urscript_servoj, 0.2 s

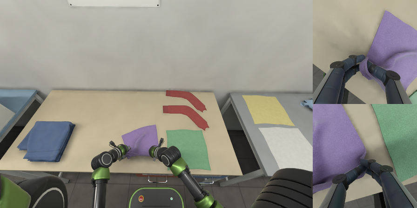R joints -36 -19 115 19 -54 135, 364 -1 824, 24 0 -97, -31 -95 -7, 0, tips 0 -3 145, 12 -2 145, -12 5 147. L joints 9 -30 121 41 -59 109, 368 200 824, 24 -1 -97, 67 -72 17, 0, tips 0 2 140, 12 -7 145, -12 -8 145. Torso joints 662. Base. Head 0 52. Camera 107 0 1661, 62 0 -78, 0 -100 0
servoj([-0.6358, -0.3312, 2.0084, 0.3274, -0.9390, 2.3534]) # right
rq_move(255) # right
set_thumb([0.000, -0.003, 0.145]) # right
set_index([0.012, -0.002, 0.145]) # right
set_middle([-0.012, 0.005, 0.147]) # right
servoj([0.1657, -0.5235, 2.1131, 0.7187, -1.0236, 1.9056]) # left
rq_move(255) # left
set_thumb([0.000, 0.002, 0.140]) # left
set_index([0.012, -0.007, 0.145]) # left
set_middle([-0.012, -0.008, 0.145]) # left
set_torso([0.662])
set_base([0.000, 0.000, 0.0000])
set_head([0.0007, 0.8999])

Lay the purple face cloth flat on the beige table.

servoj([-0.6719, -0.3629, 1.9900, 0.3248, -0.8861, 2.3557]) # right
set_thumb([0.000, 0.025, 0.126]) # right
set_index([0.012, -0.022, 0.132]) # right
set_middle([-0.012, -0.021, 0.132]) # right
servoj([0.1774, -0.5660, 2.0960, 0.7462, -0.9818, 1.8509]) # left
set_thumb([0.000, -0.014, 0.130]) # left
set_index([0.012, 0.011, 0.135]) # left
set_middle([-0.012, 0.012, 0.135]) # left
set_head([0.0036, 0.9006])
